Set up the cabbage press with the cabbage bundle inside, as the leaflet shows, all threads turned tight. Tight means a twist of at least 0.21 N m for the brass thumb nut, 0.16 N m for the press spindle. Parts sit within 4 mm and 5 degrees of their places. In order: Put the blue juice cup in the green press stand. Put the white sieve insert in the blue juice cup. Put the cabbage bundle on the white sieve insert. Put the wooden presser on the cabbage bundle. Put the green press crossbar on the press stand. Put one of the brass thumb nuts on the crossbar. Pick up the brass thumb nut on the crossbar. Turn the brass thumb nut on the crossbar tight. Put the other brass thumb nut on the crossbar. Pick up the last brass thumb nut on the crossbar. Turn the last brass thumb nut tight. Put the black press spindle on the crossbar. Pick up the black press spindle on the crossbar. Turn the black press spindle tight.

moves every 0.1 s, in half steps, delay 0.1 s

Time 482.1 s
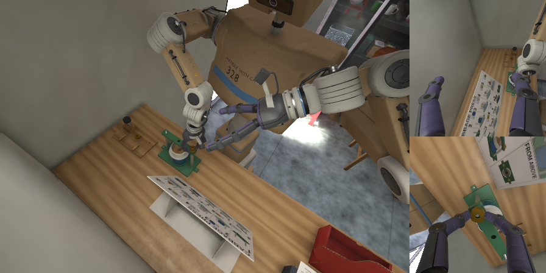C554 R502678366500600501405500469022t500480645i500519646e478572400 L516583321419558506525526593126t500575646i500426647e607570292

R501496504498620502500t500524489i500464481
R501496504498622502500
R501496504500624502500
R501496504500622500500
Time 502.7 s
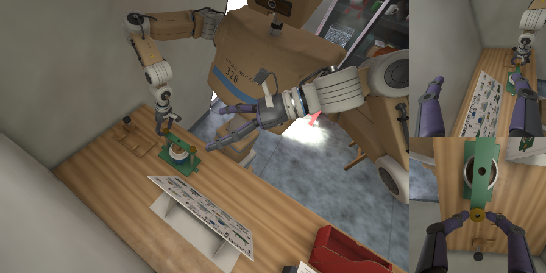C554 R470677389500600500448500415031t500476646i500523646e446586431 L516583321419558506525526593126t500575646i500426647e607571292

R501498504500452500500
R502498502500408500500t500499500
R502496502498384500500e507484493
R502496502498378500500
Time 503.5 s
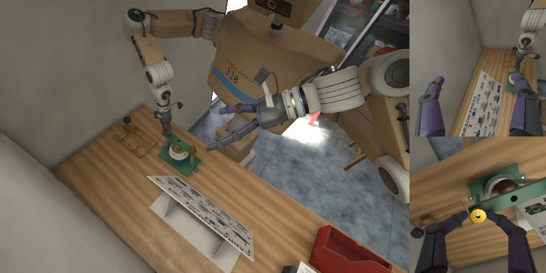C554 R470677389500600500560499420035t500474646i500525646e447581430 L516583321419558506525526593126t500575646i500426647e606571292

R502496502500380502500
R502496502500378500500e507482493
R503498504500378500500
R501498504498378500500
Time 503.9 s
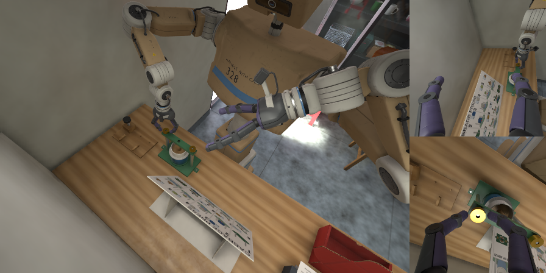C554 R470677388500600500600500495036t500474646i500526646e449578428 L516583321419558506525526593126t500575646i500426647e607571292

R500498502498376500500e511480490
R500496502500378502500
R502496502500378502500
R502496502500378500500
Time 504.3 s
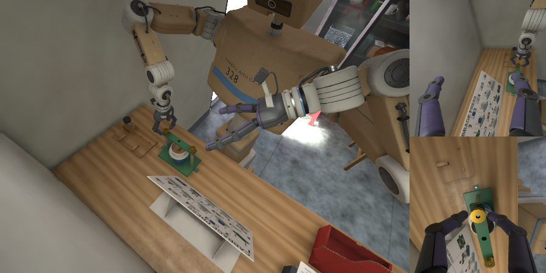C554 R470677389500600500568500573036t500474646i500526646e450573427 L516583321419558506525526593126t500575646i500426647e606571292

R501496504500376500500e500498500
R501496504500380500500
R503498504500376500500e498506500
R502498502498378500500
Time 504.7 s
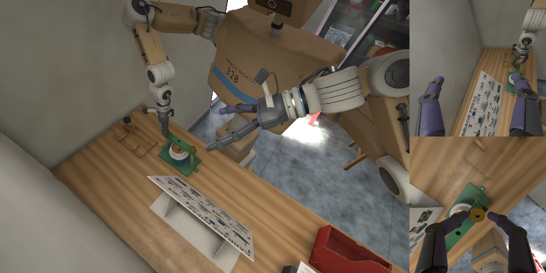C554 R471677389500600500487500599036t500474646i500526646e451572426 L516583321419558506525526593126t500575646i500426647e607571292

R500498502498380500500
R500496502498376502500e498504500
R503498504500378502500
R503498504500386500500
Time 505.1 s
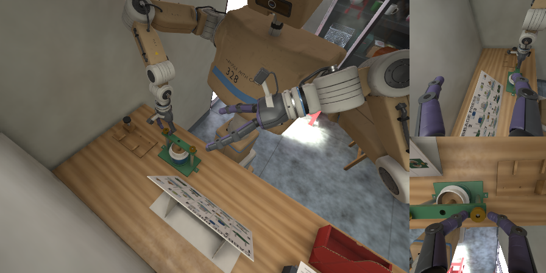C554 R471677388500600499416500554036t500474646i500526646e451572426 L516583321419558506525526593126t500575646i500426647e607571292

R500498502500426500500
R500498502500470500500
hold
hold
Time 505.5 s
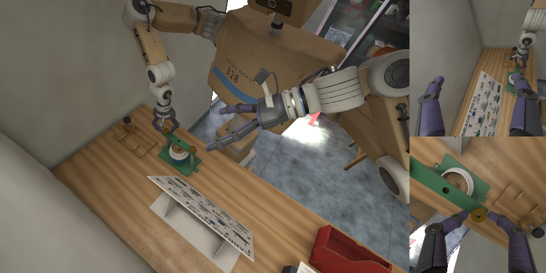C554 R471677388500600500400500503036t500474646i500526646e452571426 L516583321419558506525526593126t500575646i500426647e607571292

R500496502500508500500t500504500i500496500
R500496502500514500500
R500498502500512500500t500504500i500496500
Rt500504500i500496500
